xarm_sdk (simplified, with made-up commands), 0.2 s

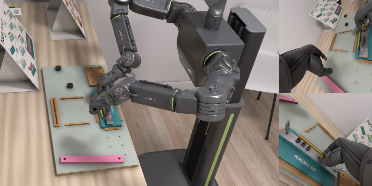R 463 -28 74, 3 0 -100, 100 -1 3, 4, tips 13 27 105, 13 51 106, 5 37 59, -8 35 53, -18 33 47. L 536 199 173, 1 0 -100, -76 64 -1, 18, tips 12 -18 104, 13 -60 106, 6 -37 62, -9 -34 55, -18 -33 50. Base. Camera 827 1305 1208, -29 -73 -62, -96 26 14
right.set_servo_cartesian([462.5, -28.1, 74.1, 178.4, 0.1, 89.6])
right.set_gripper_position(44)
right.move_thumb(13.0, 26.9, 104.7)
right.move_index(13.5, 50.7, 105.8)
right.move_middle(5.2, 36.7, 59.3)
right.move_ring(-8.5, 34.5, 52.6)
right.move_little(-18.2, 33.1, 47.2)
left.set_servo_cartesian([536.2, 198.9, 172.6, -179.6, 0.1, -130.2])
left.set_gripper_position(189)
left.move_thumb(12.2, -18.1, 104.4)
left.move_index(12.6, -60.5, 105.5)
left.move_middle(5.6, -36.8, 62.0)
left.move_ring(-8.7, -33.6, 55.2)
left.move_little(-18.3, -32.8, 50.0)
base.move(0.0, 0.0, 0.0)

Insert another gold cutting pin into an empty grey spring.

right.set_servo_cartesian([462.8, -30.4, 91.4, 178.4, 0.1, 89.6])
right.set_gripper_position(80)
right.move_thumb(13.0, 23.9, 104.7)
right.move_index(13.5, 53.7, 105.8)
right.move_middle(5.2, 36.6, 59.1)
right.move_ring(-8.7, 33.8, 53.4)
right.move_little(-17.9, 33.1, 47.0)
left.set_gripper_position(191)
left.move_thumb(12.3, -18.6, 104.4)
left.move_index(12.2, -60.4, 105.5)
left.move_middle(5.6, -36.8, 62.1)
left.move_little(-17.6, -32.8, 49.6)
